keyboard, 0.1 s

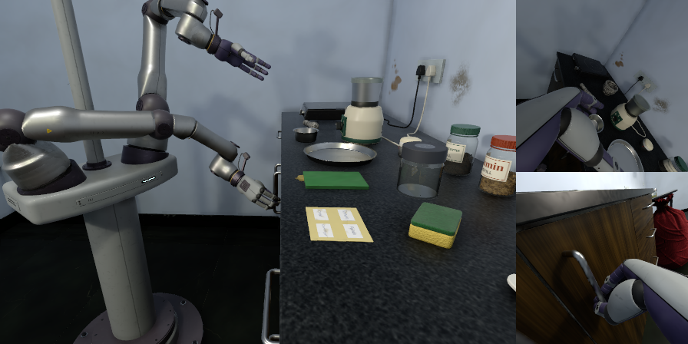R 59 477 996, 79 58 19, 23 0 -97, 0, tips 17 45 136, 23 55 136, 5 61 137, -12 59 134. L 5 3 1055, 79 44 -42, -35 -23 -91, 106, tips 17 12 136, 28 -115 137, 6 -116 138, -18 -116 134. Camera 1129, -1 34 94, 100 2 0

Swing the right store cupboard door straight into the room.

R> a8 q2
